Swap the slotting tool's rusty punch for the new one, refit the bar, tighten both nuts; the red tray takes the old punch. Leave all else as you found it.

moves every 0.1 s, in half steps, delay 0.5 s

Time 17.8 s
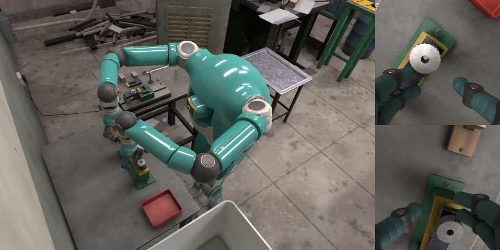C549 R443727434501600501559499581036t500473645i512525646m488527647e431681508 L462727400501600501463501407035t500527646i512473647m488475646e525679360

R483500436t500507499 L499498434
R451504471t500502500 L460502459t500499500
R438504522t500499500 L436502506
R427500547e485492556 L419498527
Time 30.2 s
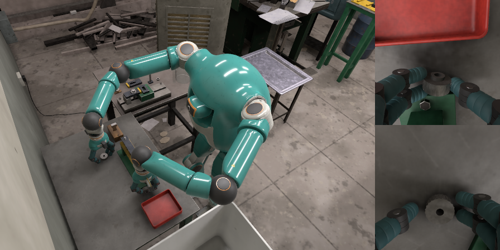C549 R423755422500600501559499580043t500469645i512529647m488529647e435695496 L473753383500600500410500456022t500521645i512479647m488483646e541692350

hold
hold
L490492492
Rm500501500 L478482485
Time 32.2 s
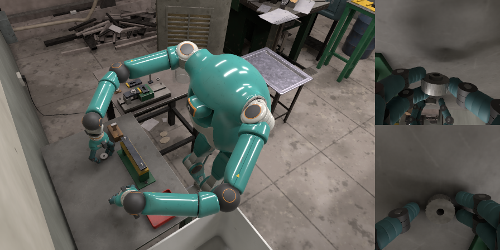C549 R423755422500600501559499580042t500470646i512529647m488529647e435695496 L450751375461571559417500444020t500519645i512479647m488485645e547710352

Lt500504500i500496500m500495500
L500502500t500511500i500490500m500486501
Lt500509500i500489499m500488501
Li500489499
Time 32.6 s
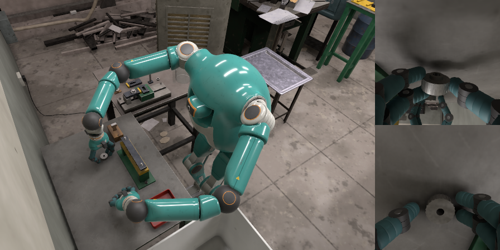C549 R423755422500600501559499580042t500470646i512529647m488529647e435695496 L449754375460569560417500445023t500521645i512478647m488484646e547712352

Lt500502500i500492499
hold
hold
Rt500500501 Li500499500
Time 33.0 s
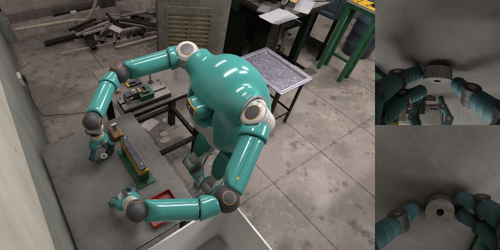C549 R423755422500600501559499580042t500470645i512529647m488529647e435695496 L449754375460569560417500444036t500528646i512473647m488476646e547712352

R500498500 L500498500
R500484500 L500484500i500501500
R499466502498504499500 L499464502498500499500i500503501
R499448504495514496500 L499440504491500495500i500504501
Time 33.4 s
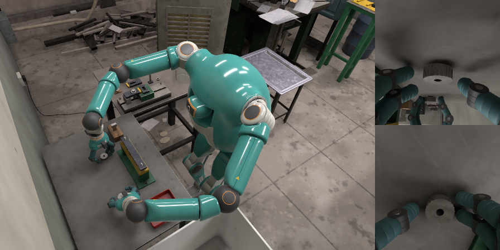C549 R423755422500600501559499580042t500470645i512529647m488529647e435695496 L450754375460569560417500445048t500532646i512464646m488470646e547712352

R499442508490524492500e491472524 L499422508483500487500i500504501
R497446514485540488500e489476541 L496404516471500481500i500503500
R495456519482552485500 L495398524459500472500
R493464523482558478500 L497406531454498470500
R493464523482558474500 L502420541456498471500t500499500
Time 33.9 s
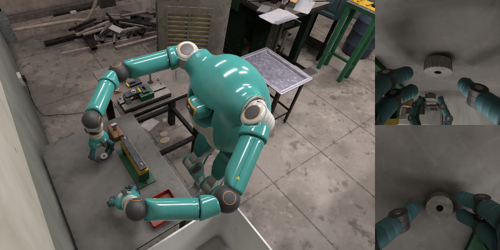C549 R423750422500600501561499579042t500470646i512529647m488529647e434692497 L449748376460570559417500445047t500532646i512466646m488470646e546707351

R496462522485558473500 L507444554464500476500i500501500
R496462522485558471500 L512468564473500481500
R497464520487558467500 L518492577478500483500
R494464521489556466500e499498553 L523504588482500487500
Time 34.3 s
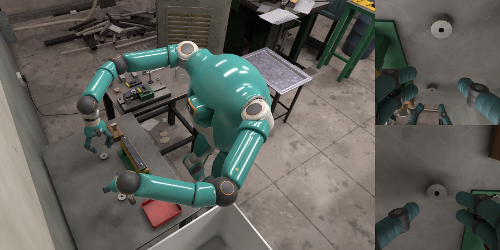C549 R423739425508599488584500555042t500470646i512529647m488529647e432689508 L449728379474588539417500444046t500532646i512469647m488470647e537687352

R494464521491556462500e500496551 L524512590485500488500
R496464522492554459500e503500548 L523512586486500491500
R496464522493550457500e507500545 L518508566488500491500
R494466521494546459500 L511506545492500493500
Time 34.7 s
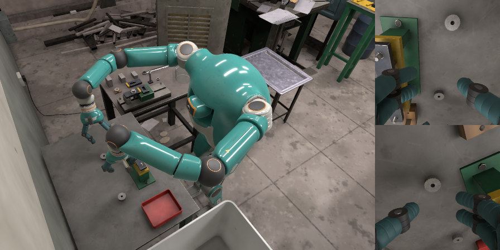C549 R422731430520593470598484514042t500470646i512529647m488529647e431690520 L452718391489598515417499444044t500531646i512469647m488470647e526676360

R496476516496536466500 L505506521
R498484510499524474500 L502502505
R499490504499512487500
R499496502500504496500
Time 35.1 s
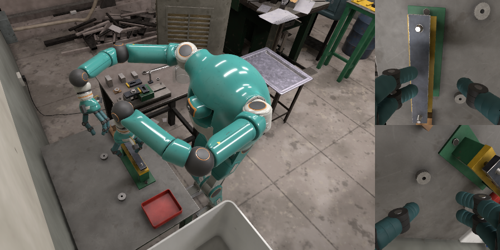C549 R421723434530583453587456477042t500470646i512529647m488529647e432689531 L457720410497600503417499444044t500531646i512470647m488470647e519674367

hold
R500502500
hold
hold
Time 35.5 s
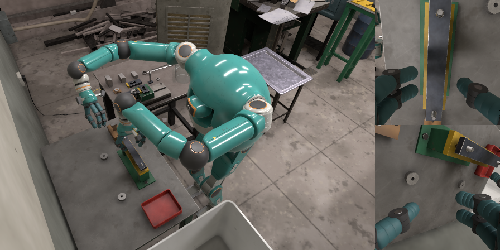C549 R421717437536575444566437459042t500470646i512529647m488529647e433690536 L458721414500600500417500444044t500531646i512470647m488470647e517674369

hold
hold
hold
L500516500
